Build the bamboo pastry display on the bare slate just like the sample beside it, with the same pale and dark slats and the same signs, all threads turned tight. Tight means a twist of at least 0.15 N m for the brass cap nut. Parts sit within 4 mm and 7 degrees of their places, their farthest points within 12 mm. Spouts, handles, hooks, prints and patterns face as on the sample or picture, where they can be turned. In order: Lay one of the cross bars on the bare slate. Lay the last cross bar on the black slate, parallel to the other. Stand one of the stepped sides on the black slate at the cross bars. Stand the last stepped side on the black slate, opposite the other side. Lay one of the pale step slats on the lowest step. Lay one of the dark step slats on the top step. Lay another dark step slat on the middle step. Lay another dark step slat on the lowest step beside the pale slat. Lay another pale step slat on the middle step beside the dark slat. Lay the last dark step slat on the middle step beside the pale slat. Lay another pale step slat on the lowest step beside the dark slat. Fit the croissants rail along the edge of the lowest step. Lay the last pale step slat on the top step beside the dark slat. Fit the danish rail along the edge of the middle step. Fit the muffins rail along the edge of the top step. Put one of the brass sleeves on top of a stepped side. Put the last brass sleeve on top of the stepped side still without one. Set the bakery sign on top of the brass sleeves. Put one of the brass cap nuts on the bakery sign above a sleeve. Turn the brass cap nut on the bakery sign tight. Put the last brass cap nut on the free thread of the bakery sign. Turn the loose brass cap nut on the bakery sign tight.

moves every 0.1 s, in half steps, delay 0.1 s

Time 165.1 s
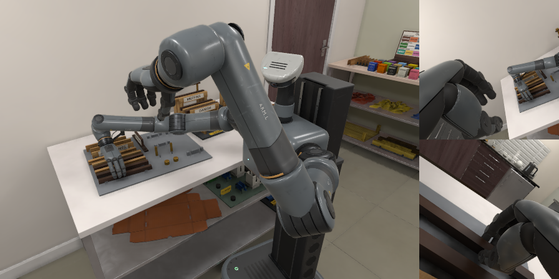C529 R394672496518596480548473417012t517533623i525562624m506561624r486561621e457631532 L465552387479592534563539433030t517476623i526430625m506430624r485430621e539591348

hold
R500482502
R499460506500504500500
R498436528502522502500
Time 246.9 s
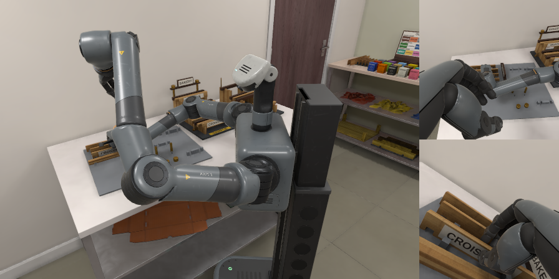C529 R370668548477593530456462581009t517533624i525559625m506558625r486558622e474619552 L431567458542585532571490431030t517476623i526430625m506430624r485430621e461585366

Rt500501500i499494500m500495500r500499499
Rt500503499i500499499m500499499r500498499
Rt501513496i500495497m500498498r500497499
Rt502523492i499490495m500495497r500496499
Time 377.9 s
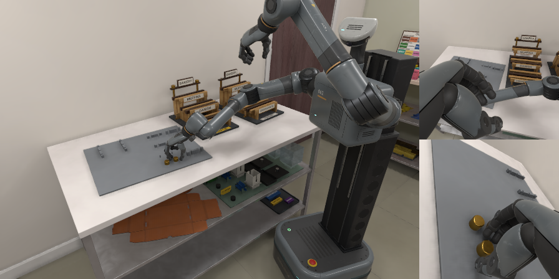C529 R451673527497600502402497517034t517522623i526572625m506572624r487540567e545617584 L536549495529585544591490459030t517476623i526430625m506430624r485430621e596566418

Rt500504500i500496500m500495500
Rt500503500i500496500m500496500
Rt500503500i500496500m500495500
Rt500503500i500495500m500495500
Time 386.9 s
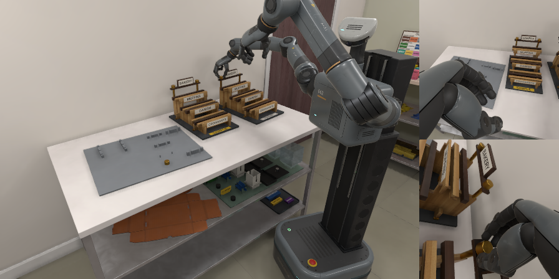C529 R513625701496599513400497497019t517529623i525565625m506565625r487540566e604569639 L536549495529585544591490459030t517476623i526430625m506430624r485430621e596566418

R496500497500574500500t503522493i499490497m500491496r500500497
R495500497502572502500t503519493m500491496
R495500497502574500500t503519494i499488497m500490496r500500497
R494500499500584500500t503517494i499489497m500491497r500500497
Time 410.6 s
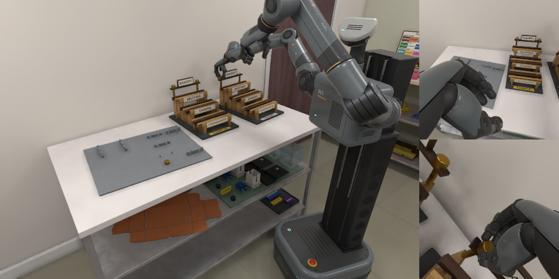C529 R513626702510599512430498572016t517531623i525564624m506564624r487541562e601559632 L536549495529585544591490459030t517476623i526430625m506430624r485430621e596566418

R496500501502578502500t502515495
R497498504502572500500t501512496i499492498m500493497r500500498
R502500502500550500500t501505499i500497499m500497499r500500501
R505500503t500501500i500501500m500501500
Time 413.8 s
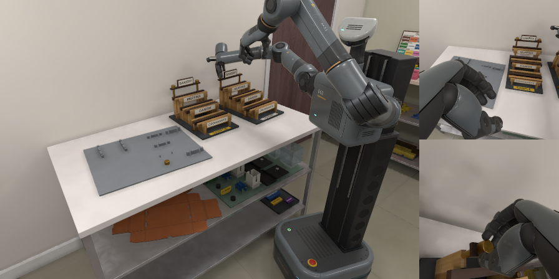C529 R512626702516599504487498599018t515530623i525566624m506564624r487541561e593574638 L536549495529585544591490459030t517476623i526430625m506430624r485430621e596566418

R506498499498414502500
R504500501498412502500i500501500m500502499
R504500501500416502500m500501500
R504498501500424500500
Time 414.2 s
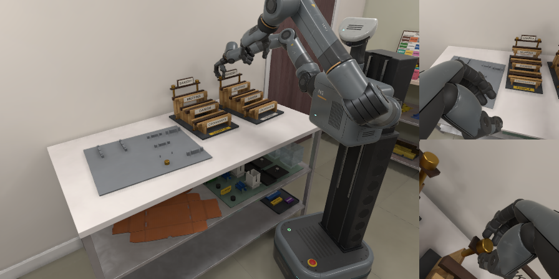C529 R513626702509599512428498570023t516529622i526570624m506567623r487541561e600558632 L536549495529585544591490459030t517476623i526430625m506430624r485430621e596566418

R504498501500426500500i500499500
R504500501500426500500t500498500i500498500r500500501
R502500500500422500500t500497501r500500502
R500500498500440500500i500498500m500500501
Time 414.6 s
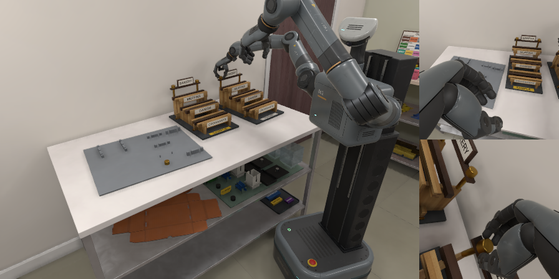C529 R513626702500599514402497521023t516529622i526569624m506568623r487541561e605564636 L536549495529585544591490459030t517476623i526430625m506430624r485430621e596566418

R500498498502472500500i500498500
R500498498r500500501
Ri500501500r500500502
Rt501499500r500500503
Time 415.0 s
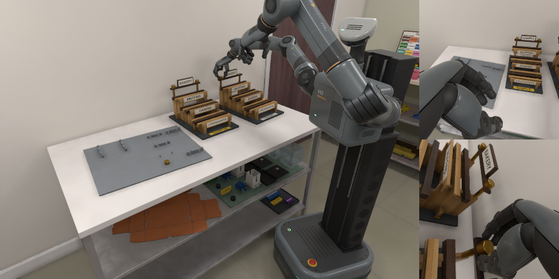C529 R513626701496599514400496493025t516526623i525567624m506568624r487541563e602569638 L536549495529585544591490459030t517476623i526430625m506430624r485430621e596566418

hold
Rt501503500i500498500m500497500r500500502
Rt500504500i500497500m500495500
R502498500500508500500i500497500
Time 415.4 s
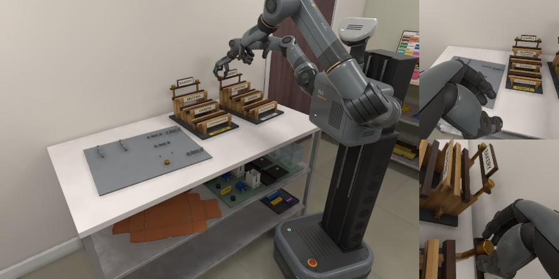C529 R513626701496599514400497494025t517526623i525568624m506567625r487541566e602569638 L536549495529585544591490459030t517476623i526430625m506430624r485430621e596566418

R500500500498536500500t500503501i500497501m500501500
R500500500498562500500t500502500i500500501m500498499
R498498498500572500500t501511497i500496499m500493497r500500498
R496498497502574500500t502519493i499491496m500488495r500500497
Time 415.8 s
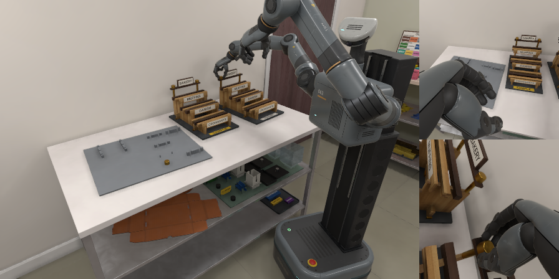C529 R513626702500599514402498519020t517529624i525566625m506566625r487541566e604565637 L536549495529585544591490459030t517476623i526430625m506430624r485430621e596566418

R495500497500574500500t502516494m500489496
R495500497500578502500t501515495i499491497m500488496r500500497
R496500499500586502500r500500497
R496500501502590500500t502518495i499490498m500487496
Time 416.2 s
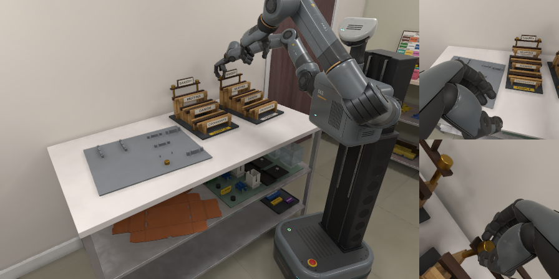C529 R513627702509599512427499568016t517532623i525564624m506565624r487541563e601559632 L536549495529585544591490459030t517476623i526430625m506430624r485430621e596566418

R496500501502584500500i499491498r500500497
R497498504500576500500t502516495i499492498m500489496
R503500505500558500500t501508498i500497499m500495498r500500499
R505500503500530500500t500500499i500501500m500500499r500500502
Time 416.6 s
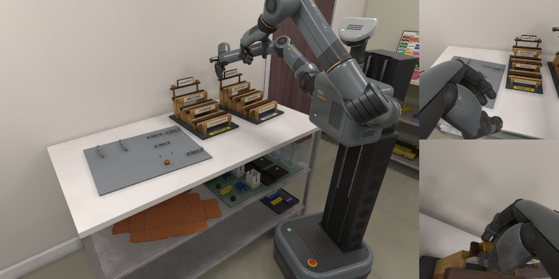C529 R512626702516599506479497598016t517531623i525563624m506564625r487541560e594572637 L536549495529585544591490459030t517476623i526430625m506430624r485430621e596566418

R502500498500490500500t500500499i500502500m500501500r500500502
R501500496498452500500t500499500i500502500m500502500e525404468
R503500495498432500500t500499500i500503500m500503500
R507498497498422502500t500498500i500503500m500503500
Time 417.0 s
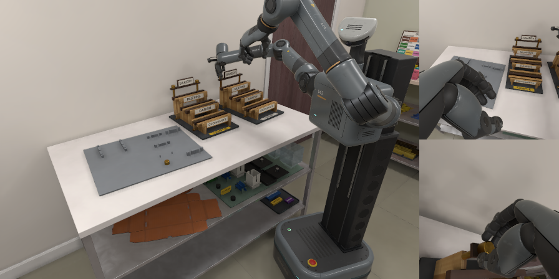C529 R512626702516599507475497597020t517529623i525565624m506566625r487541561e594570636 L536549495529585544591490459030t517476623i526430625m506430624r485430621e596566418

R506500499500410502500
R506498501500410502500
R505498503500418500500t500498500r500500502
R504498503500426500500r500500504
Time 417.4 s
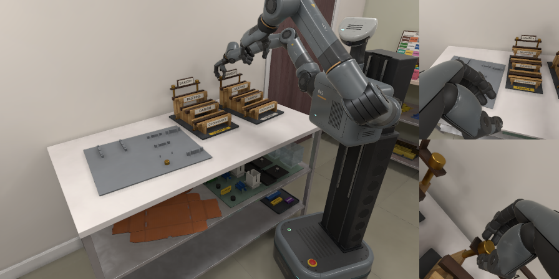C529 R513626702508599513423498564024t517528623i525568624m506569625r487541561e601558632 L536549495529585544591490459030t517476623i526430625m506430624r485430621e596566418

R504500501500426500500
R504500501500424500500t500498500r500500503
R502500498500428500500t500502500i500498500m500495499r500500502
R500500498500456500500t500504500i500501500m500494499
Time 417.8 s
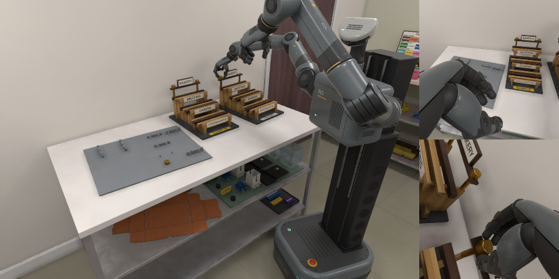C529 R513626702499599514401497514026t517526623i525568624m506569625r487541565e604565637 L536549495529585544591490459030t517476623i526430625m506430624r485430621e596566418

R498500498500492500500i500501500
R500500500500534498500t500503501m500501500
R500498498500562498500t501504499i500497499m500498499
R498498498500574500500t502513496i499492498m500493497r500500498
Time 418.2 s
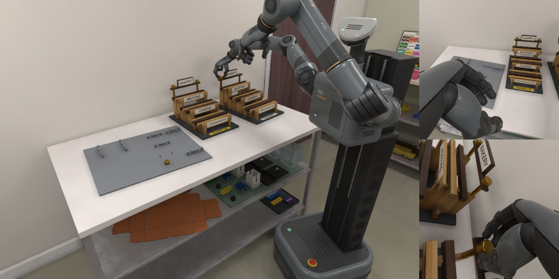C529 R513627702498599514400497505021t516529623i526569624m506565625r487541566e603567638 L536549495529585544591490459030t517476623i526430625m506430624r485430621e596566418

R495498497500574500500t503523491i499487497m500487495r500500497
R495500497502574500500t503526489i499485496m500484493
R495500497502580500500t503525490i499487496m500486494r500500497
R494500499502588500500i499487496r500500497
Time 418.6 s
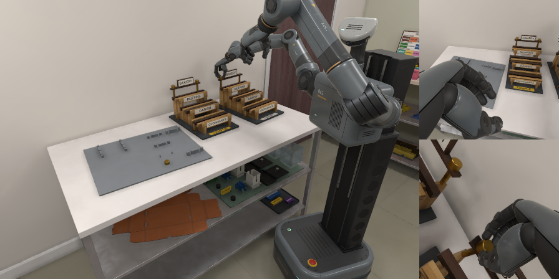C529 R513627702508599513418499557015t517533622i525565624m506563624r487541564e603560633 L536549495529585544591490459030t517476623i526430625m506430624r485430621e596566418

R494500501502590502500t502521492i499488497m500487495
R494500501502584502500t502519493i499489497m500488496r500500497
R495500503500578500500t502515495i499492498m500491497
R501500504500554500500t501507498i500497499m500496498r500500499
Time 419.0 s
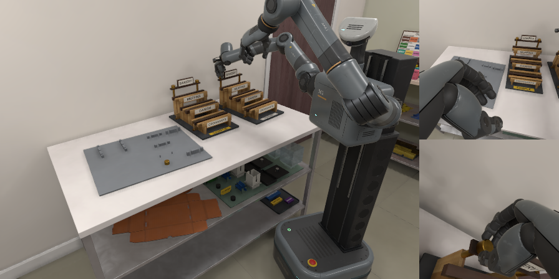C529 R512626702514599508468497595015t516532623i525565624m506563624r487541561e596566635 L536549495529585544591490459030t517476623i526430625m506430624r485430621e596566418

Rt500501500i500501500m500500499r500500502
R498500498500480500500t501500500i500502500m500502500
R499500496500446500500t501500500i500502500m500502500
R503500496500426500500t501499500i500503500m500502500e530402461
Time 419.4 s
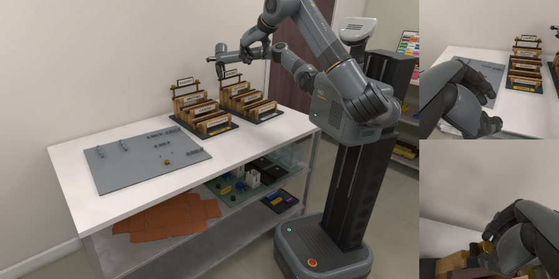C529 R512626702516599505484497599019t516530623i525566624m506564624r487541561e593575638 L536549495529585544591490459030t517476623i526430625m506430624r485430621e596566418

R507500497498416500500m500502499
R506500499498408500500
R506498501500414502500
R504496501500422502500
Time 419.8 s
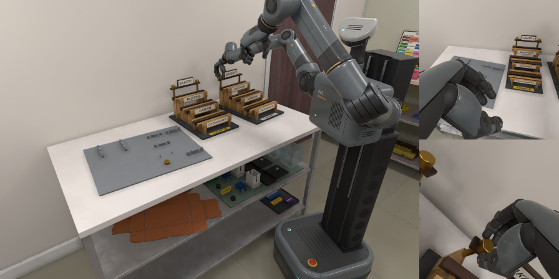C529 R513627702510599512431498573022t517529623i526569624m506567624r487541562e600559632 L536549495529585544591490459030t517476623i526430625m506430624r485430621e596566418

R504496501500426500500i500499500
R504500501500424498500
R502502500500424500500i500498500
R500500498500436500500t500502500i500501500m500497501r500500505
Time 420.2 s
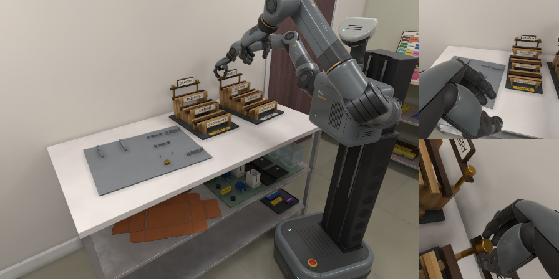C529 R513626702502599514405498530023t517529623i526569624m506567624r487541562e605564636 L536549495529585544591490459030t517476623i526430625m506430624r485430621e596566418

R498500498500466500500t500501500i500499500m500500501
R500500498500506500500t501513497i500494499m500495499r500500502
R500498498500544498500t503524491i499488497m500490495r500500497
R500498498500566498500t502520493i499491497m500491496r500500497
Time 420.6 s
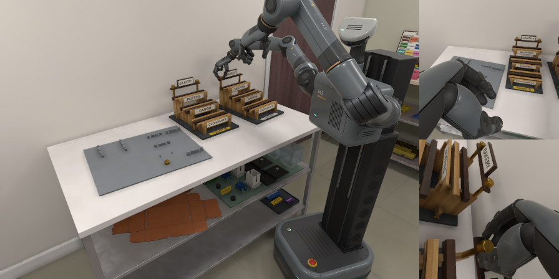C529 R513627702497599514400497498019t517531623i525568624m506566624r487541566e603568638 L536549495529585544591490459030t517476623i526430625m506430624r485430621e596566418

R496498497502574500500i499491497r500500497
R495498497502574502500t502519493i499489497m500491496r500500497
R492498498500574502500t503521492i499488497m500490496
R494498501500582502500t503523490m500489495r500500497
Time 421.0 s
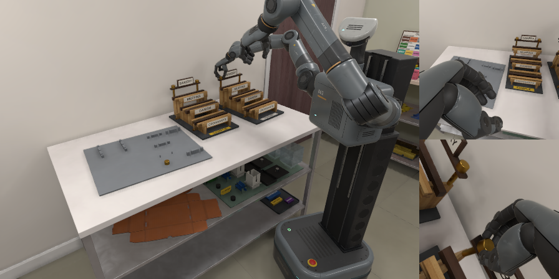C529 R513627702506599514413499549016t517534622i525567624m506565624r487541562e604560634 L536549495529585544591490459030t517476623i526430625m506430624r485430621e596566418

R494498501502592500500t504524490i499487496m500487495r500501497
R494498501502590500500t503523491i499488497m500488496
R493498503502584502500t503521492m500489496r500501498
R497498505500572502500t503515495i499492498m500492497
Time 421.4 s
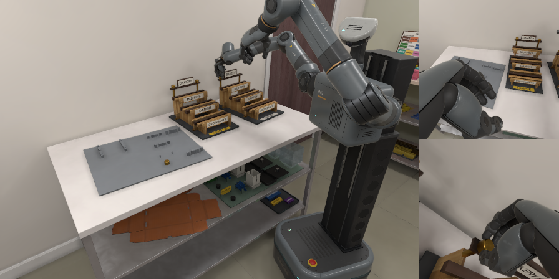C529 R513627702514599509458498591015t516534622i525566624m506565624r487541558e597564634 L536549495529585544591490459030t517476623i526430625m506430624r485430621e596566418

R503498505500544500500t501505499i500498500m500498499r500500501
R504500503500510500500t501500500i500502500m500501500
R500500498500470500500t501500500i500503500m500502500
R503500496498440500500t501500500i500503500m500502500
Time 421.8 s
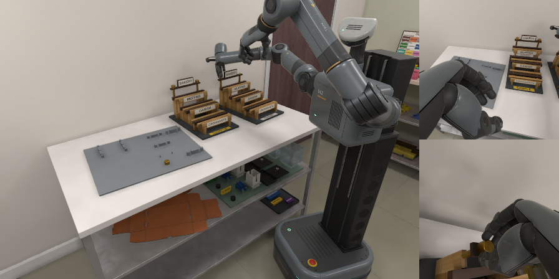C529 R512626702516599505489497599018t515531623i525565624m506565624r487542558e592578639 L536549495529585544591490459030t517476623i526430625m506430624r485430621e596566418

R507498497498424500500t501500499m500502500e534408464
R506500499498412500500i500499500
R506500501498408502500m500501499
R506500501500414502500
